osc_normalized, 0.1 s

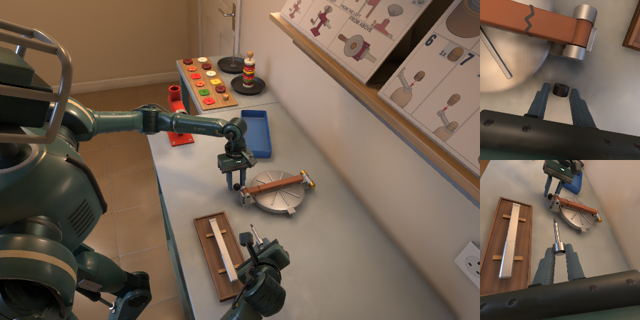R 513 -110 131, 27 81 -52, 80 12 59, 19. L 530 216 14, 2 -18 -98, -99 -14 1, 34. Base. Camera 311 -555 841, 21 72 -66, 97 -24 5

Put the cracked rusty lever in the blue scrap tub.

[0.000, 0.000, 0.000, 0.000, 0.000, 0.000, 0.99, 0.001, 0.002, 0.016, 0.000, 0.000, 0.000, 0.39, 0.000, 0.000, 0.000]
